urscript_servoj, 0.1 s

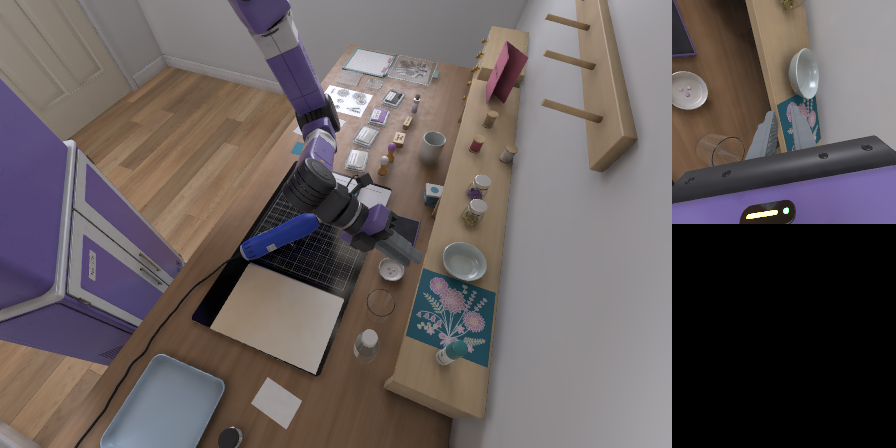R joints -12 22 117 126 -149 91 28, 473 -448 207, 61 -55 -57, 43 -38 82, 20. Torso joints 554. Camera 220 -649 768, 21 51 -84, 92 -39 0
servoj([-0.2162, 0.3837, 2.0468, 2.1932, -2.6054, 1.5854, 0.4932])
rq_move(208)
set_torso([0.554])

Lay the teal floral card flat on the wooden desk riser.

servoj([-0.2173, 0.3877, 2.1048, 2.2840, -2.5447, 1.6786, 0.4981])
rq_move(185)
